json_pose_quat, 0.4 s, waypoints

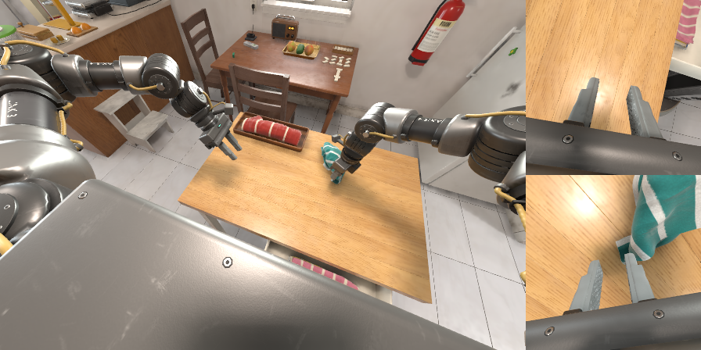R 587 -110 919, 6 3 -100, 87 -49 4, 28. L 445 259 1052, 0 -57 -82, -100 -8 5, 34. Base. Camera 115 26 1520, 50 20 -84, 37 -93 0
{"right": {"position": [0.587, -0.110, 0.919], "rotation": [0.004, 0.862, 0.506, 0.033], "gripper": 0.028}, "left": {"position": [0.445, 0.259, 1.052], "rotation": [0.220, 0.704, -0.643, 0.204], "gripper": 0.034}, "base": [0.000, 0.000, 0.000]}

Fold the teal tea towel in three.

{"right": {"position": [0.585, -0.114, 0.865], "rotation": [0.007, 0.846, 0.533, 0.006]}}
